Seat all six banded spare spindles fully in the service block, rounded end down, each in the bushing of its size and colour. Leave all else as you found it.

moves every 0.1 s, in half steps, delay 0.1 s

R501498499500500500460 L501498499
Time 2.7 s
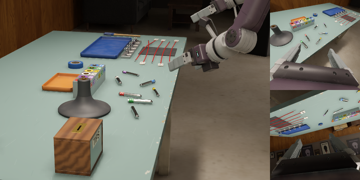C519 R557571672417552519473493404091e624478637 L536590567448550569582509556094e598500524

R497504494502494496460
R489510486503484492464
R471526469506472486500
R452544449509460480500
R440558436508450479500
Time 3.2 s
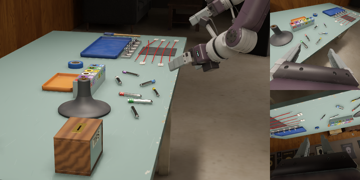C519 R550578664421562503496500400040e619480640 L536590567448550569582509556094e598500524

R433564429508446479500
R433570426508444482500
R434570427506446486500
R437572427503446489500
R437572427502446490500
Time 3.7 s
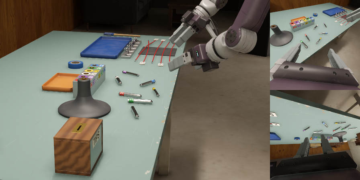C519 R532597646438573471545502411040e597492645 L536590567448551569582509556094e598500524

R441572432502450493500
R447572438500454497500
R458564449499462499500
R473550465499474499500
R488530481499486501500
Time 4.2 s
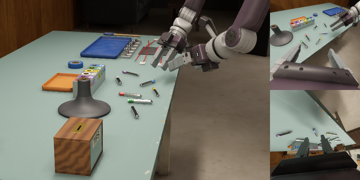C519 R520613634453575453571500430040e580510646 L536590567448551569582509556094e598500524

R497510491
hold
R501498499500500500500
hold
R500498500
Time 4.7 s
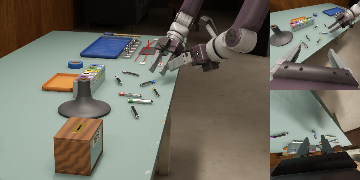C519 R520615633454574451573500431040e578512646 L536590567448551569582509556094e598500524

R500496500500500500487
R501500499
R499504496
R496508496
R496508496
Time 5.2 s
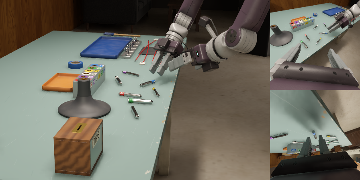C519 R519616632454574451573500431027e578513646 L536590567448551569582509556094e598500524

R499508496501498501500
R499508496
R496508496
R496508496
R496508496
